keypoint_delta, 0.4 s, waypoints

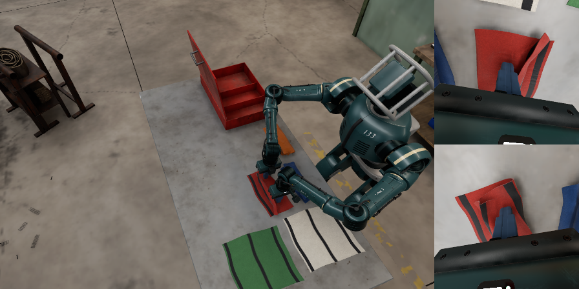R 206 1301 832, -5 100 -1, 94 5 34, 0. L 253 1300 697, -5 100 -1, -94 -5 -33, 0. Base. Camera 1319, -2 78 62, 100 3 0

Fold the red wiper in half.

R500506500500500500500500500 L500506500 B500500500
